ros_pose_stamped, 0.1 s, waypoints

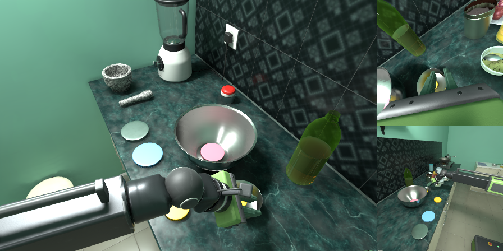R 228 936 86, 13 69 -71, 92 -35 -17, 25. Camera 399 655 646, -63 35 -69, 48 88 0
pose: {position: {x: 0.2280, y: 0.9358, z: 0.0860}, orientation: {x: -0.779, y: -0.497, z: -0.261, w: 0.278}}
gripper: {position: 0.0248}

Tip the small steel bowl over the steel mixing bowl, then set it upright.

pose: {position: {x: 0.2282, y: 0.9353, z: 0.0780}, orientation: {x: -0.779, y: -0.497, z: -0.261, w: 0.278}}
